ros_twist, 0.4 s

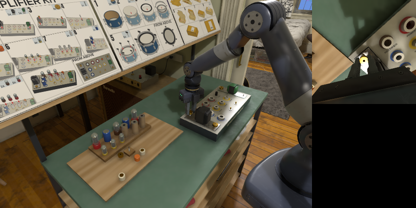R 562 28 82, -1 0 -100, -17 -99 0, 23. Base. Camera -27 611 647, 71 -46 -54, -56 -83 -2

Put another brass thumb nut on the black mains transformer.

twist: {linear: {x: -0.001, y: 0.001, z: -0.024}, angular: {x: 0.00, y: 0.00, z: 0.00}}
gripper: {position: 0.012}
cmd_vel: {linear: {x: 0.000, y: 0.000}, angular: {z: 0.000}}
